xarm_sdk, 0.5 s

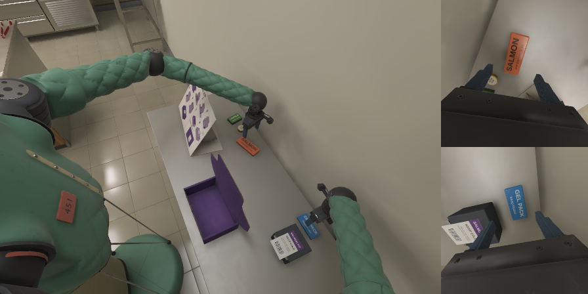R 894 -255 925, -1 0 -100, 100 -3 -1, 85. L 866 265 944, 0 0 -100, -95 -32 0, 88. Base. Camera 392 -329 1814, 26 52 -81, 91 -42 2
right.set_servo_cartesian([893.8, -255.0, 925.0, -179.4, -0.2, 88.5])
right.set_gripper_position(657)
left.set_servo_cartesian([866.3, 264.6, 943.6, 179.7, 0.0, -71.6])
left.set_gripper_position(678)
base.move(0.0, 0.0, 0.0)

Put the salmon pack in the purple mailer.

right.set_servo_cartesian([902.3, -254.7, 912.1, -179.8, -0.2, 89.2])
left.set_servo_cartesian([863.3, 263.9, 942.8, 180.0, 0.1, -71.6])
base.move(-0.1, 0.0, 0.0)
